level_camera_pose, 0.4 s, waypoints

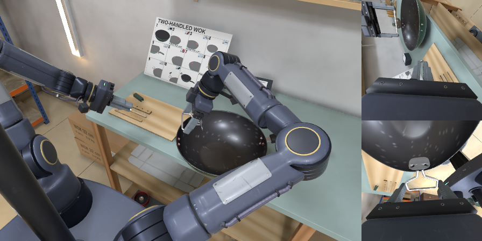R 23 555 615, -44 90 0, -1 -1 -100, 84. L -187 570 703, 85 52 10, -52 85 2, 7. Base. Camera 746, 0 67 74, 100 0 0
R506639404456590500499499400084 L453643426585552510448585502007 B500500500

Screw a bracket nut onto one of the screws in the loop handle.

R506639403456590500499499400078 L459642419592539507467585459005 B500499500
